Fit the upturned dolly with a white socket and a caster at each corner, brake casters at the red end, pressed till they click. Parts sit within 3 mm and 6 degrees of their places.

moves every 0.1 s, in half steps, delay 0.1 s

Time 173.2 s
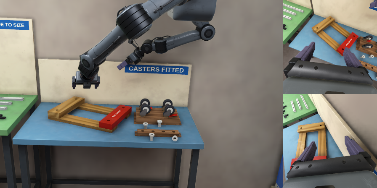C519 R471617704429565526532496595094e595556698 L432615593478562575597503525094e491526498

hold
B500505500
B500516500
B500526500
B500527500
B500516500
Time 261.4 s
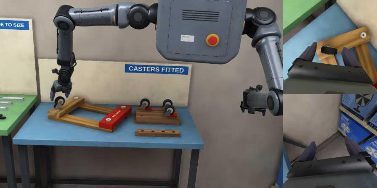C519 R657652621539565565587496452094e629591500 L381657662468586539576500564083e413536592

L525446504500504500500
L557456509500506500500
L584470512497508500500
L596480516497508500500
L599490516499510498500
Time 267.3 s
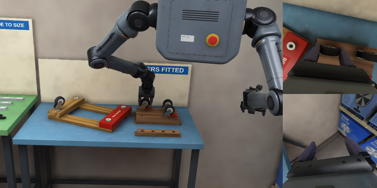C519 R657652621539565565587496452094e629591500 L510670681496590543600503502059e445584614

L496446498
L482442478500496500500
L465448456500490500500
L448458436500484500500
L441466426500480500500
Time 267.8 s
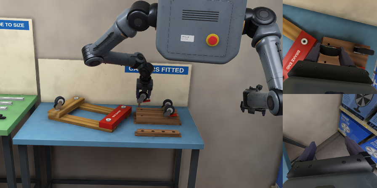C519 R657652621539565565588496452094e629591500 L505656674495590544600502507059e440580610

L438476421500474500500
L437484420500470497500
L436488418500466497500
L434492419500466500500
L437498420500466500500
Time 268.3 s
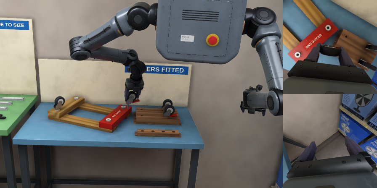C519 R657652621539565565588496452094e629591500 L487650652484590541594501534059e427570599

L436502418500470500500
L438504421500476500500
L444508427499480498500
L455510439499486498500
L465510454500492500500
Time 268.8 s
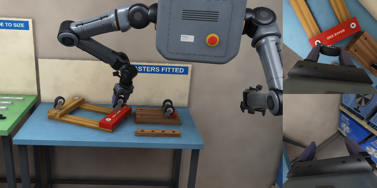C519 R657652621539565565588496452094e629591500 L471651631475590536583500556059e416552591

L475508471
L486504483502498499500
L493500493
hold
hold
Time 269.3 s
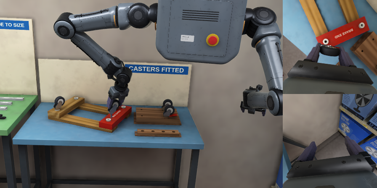C519 R657652621539565565587496452094e629591500 L466653625475590536581500558059e414543590

hold
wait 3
L497500507
L492502513
L487504519
L483506524498498501500
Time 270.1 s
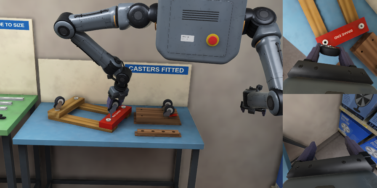C519 R657652621539565565587496452094e629591500 L465653627475590536582500558059e414543590

L486508522
L490510517
L493512507
L497512502
L500514500
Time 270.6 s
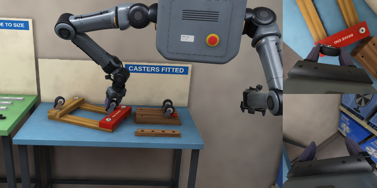C519 R657652621539565565587496452094e629591500 L462656631474590535581501559059e414544591

L502516499
L500520500
L498522501
L502524499
L500524500
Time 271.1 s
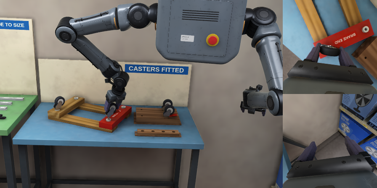C519 R657652621539565565587496452094e629591500 L462661631474590535581501559059e415549590

L500520500
L502516499
L500512497
L500510497
L502512496
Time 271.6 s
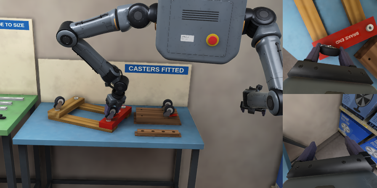C519 R657652621539565565587496452094e629591500 L462666631474590535581501559059e416553589

hold
L502512496
hold
hold
L500506497
L502500499
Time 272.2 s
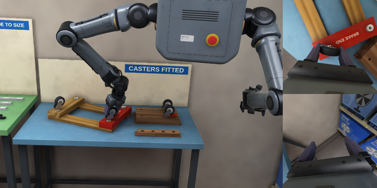C519 R656652621539565565587496452094e629591500 L461666631474590535581501559059e416553589

L500496500
L500492503
hold
hold
hold
